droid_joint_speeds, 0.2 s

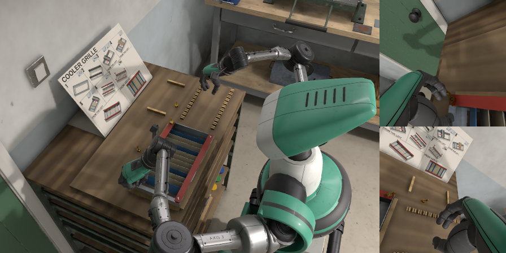R joints 117 75 -77 131 77 -100 72, 432 -262 192, -1 0 -100, 94 -35 -1, 22, tips 15 28 125, 24 65 125, 6 65 125, -10 40 66, -22 39 60. L joints 123 44 -109 113 68 -88 102, 532 167 78, -1 0 -100, -83 -55 1, 32, tips 15 -23 124, 24 -70 125, 6 -71 125, -10 -40 66, -21 -39 59. Torso joints 202. Base. Camera 121 662 1080, 26 -60 -75, -91 -40 1

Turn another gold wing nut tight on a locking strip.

[0.00, 0.00, 0.00, 0.00, 0.00, 0.00, 0.00, 0.77, 0.000, 0.000, 0.000, 0.000, 0.000, 0.000, 0.000, 0.000, 0.000, 0.000, 0.000, 0.000, 0.000, 0.000, 0.000, -0.11, -0.42, 0.10, -0.31, 0.06, -0.09, 0.15, 0.67, 0.000, 0.000, 0.000, 0.000, 0.000, 0.000, 0.000, 0.000, 0.000, 0.000, 0.000, 0.000, 0.000, 0.000, 0.000, 0.000, 0.000, 0.000, 0.00]
